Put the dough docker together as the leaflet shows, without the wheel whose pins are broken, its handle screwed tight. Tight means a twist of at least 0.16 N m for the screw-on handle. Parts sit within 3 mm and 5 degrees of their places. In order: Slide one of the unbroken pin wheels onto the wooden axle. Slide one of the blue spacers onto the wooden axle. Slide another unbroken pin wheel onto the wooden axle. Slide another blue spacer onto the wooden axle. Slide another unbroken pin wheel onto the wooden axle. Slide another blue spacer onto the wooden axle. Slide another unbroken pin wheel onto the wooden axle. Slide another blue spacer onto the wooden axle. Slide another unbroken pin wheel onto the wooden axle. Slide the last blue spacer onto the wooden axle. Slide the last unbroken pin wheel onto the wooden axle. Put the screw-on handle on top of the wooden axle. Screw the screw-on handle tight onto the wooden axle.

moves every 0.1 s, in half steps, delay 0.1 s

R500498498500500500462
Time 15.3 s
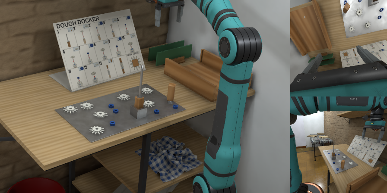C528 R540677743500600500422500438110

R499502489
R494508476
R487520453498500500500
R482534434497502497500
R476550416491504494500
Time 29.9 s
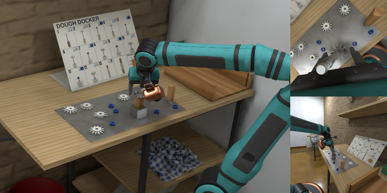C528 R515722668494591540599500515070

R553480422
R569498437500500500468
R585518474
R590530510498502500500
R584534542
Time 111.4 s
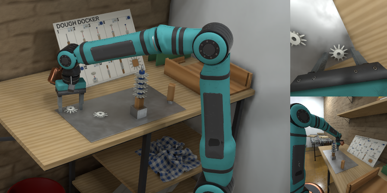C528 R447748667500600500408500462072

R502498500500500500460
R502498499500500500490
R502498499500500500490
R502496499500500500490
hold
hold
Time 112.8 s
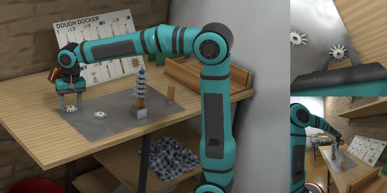C528 R447746667500600500408500461055

R548396500
R560390501
R568388501500498500500
R576390501
R581394500
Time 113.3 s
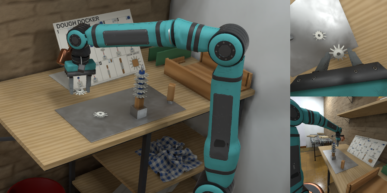C528 R457725667500600500408500461055

R584398501
R588404502
R594408503
R598412502
R605418500
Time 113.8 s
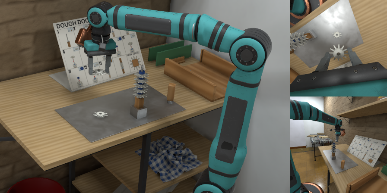C528 R475703668500600500408500461055

R612428499
R617442501500498498500
R617462501
R613482502
R593502501
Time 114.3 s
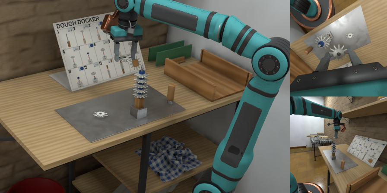C528 R500688668500600500408500460055

R570514501
R543516501
R525510500
R511504499
hold
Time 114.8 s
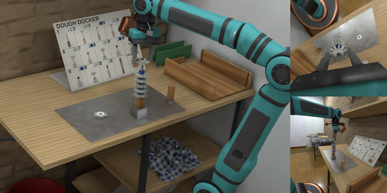C528 R514690669500600500408500460055

hold
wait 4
R501500496
hold
hold
hold
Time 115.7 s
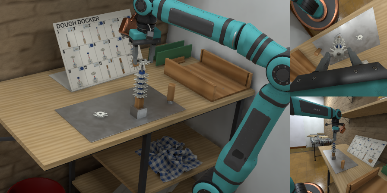C528 R514691668501600500408500460055

R502500499
R502504499
R502512499
R502520499
R502526499
R502528499
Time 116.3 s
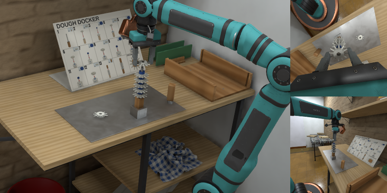C528 R515693668501600500408500460055

R500526498
R500522498501500502515
hold
R500520500500500500500
hold
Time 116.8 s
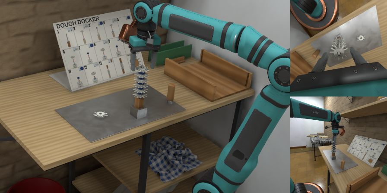C528 R515698668500600500408500460070

hold
hold
R502482500
R502468509
R503462530
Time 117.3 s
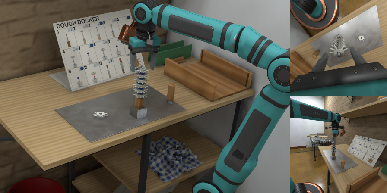C528 R514698669500600500408500460070

R509474554500504500500
R528498577500508500500
R550524589500512500486
R571546586500514500500
R584560577502516499500
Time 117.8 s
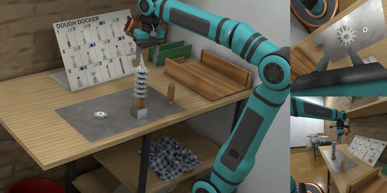C528 R520696683499600499406499465056

R591570564502516499500
R596574551502516499500
R595574540502516499500
R589572531502514499500
R573562522
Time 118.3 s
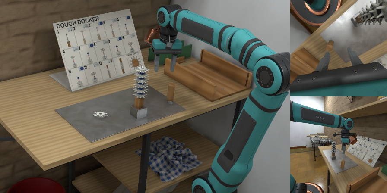C528 R539712696499600499403499476056

R552550513
R532534506502502499500
R516522500
hold
R502502499500500500500
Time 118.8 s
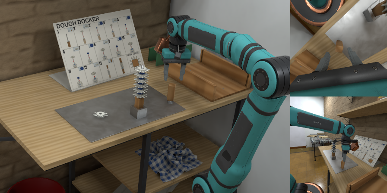C528 R548721699500600500402500480056

hold
hold
R502502499500504500500
R502506499500510500500
R500510500500518500500
R500512500500524500500
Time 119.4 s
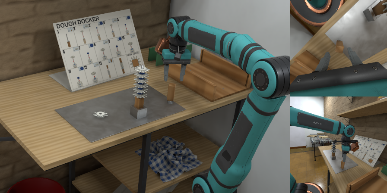C528 R548722699500600500402500482056

R500514498500528500500
R500514498500528500500
R500512498500528500500
R500512500500528500500
R500512498500528500500
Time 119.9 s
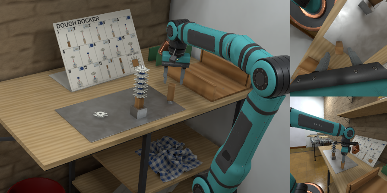C528 R548726699500600500400500502056

R500514498500528500500
R500520498500522500500
R502526499502514500500
R502538500
R502544499
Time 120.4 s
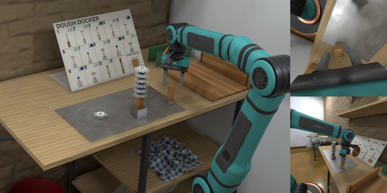C528 R548729699500600499402500520056

R500540498500502500500
R500526498
R500512498500500500500
hold
hold
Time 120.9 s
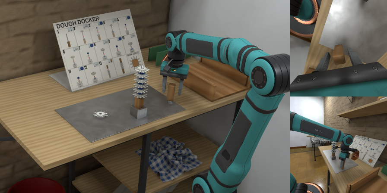C528 R548737699500600500402500522056

R500498500500500500460
R500498500500500500460
R500498498500500500460
R502498499500500500472
hold
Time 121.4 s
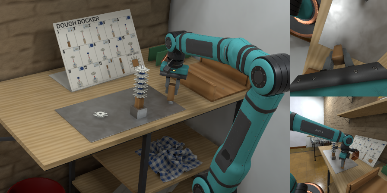C528 R548738699500600500402500521028

hold
hold
R500482498
R499464496
R496434493500494500500
R490410489500486500500
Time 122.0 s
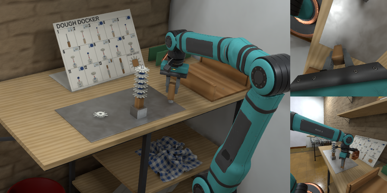C528 R548735699500600500402500521027

R483388485500474500500
R479380478500466500500
R472382472500460500500
R469388469500456500500
R465396466500456500500
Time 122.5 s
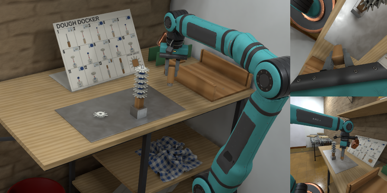C528 R544713696500600500400500502027

R462402464498454501500
R457408458498456501500
R450412452498454501500
R440420444500456500500
R432428435500456500500
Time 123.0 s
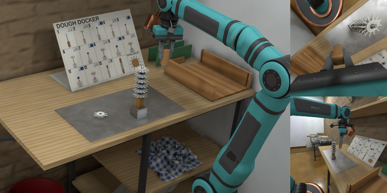C528 R535691687500600500405500468027

R423444427500460500500
R422460427498466501500
R432480435498476501500
R447494449
R467500467
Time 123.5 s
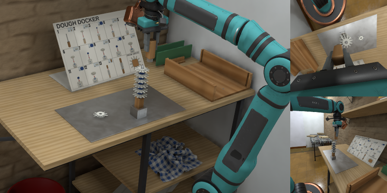C528 R519679673501600501418501442027

R480500481
hold
hold
R500500498500498500500
hold
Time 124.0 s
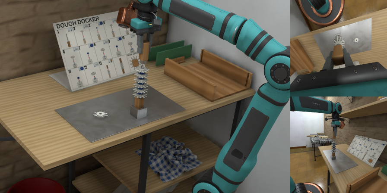C528 R514680669500600500419500441027

hold
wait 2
R500502500
R500506500
R500510500
R502510499
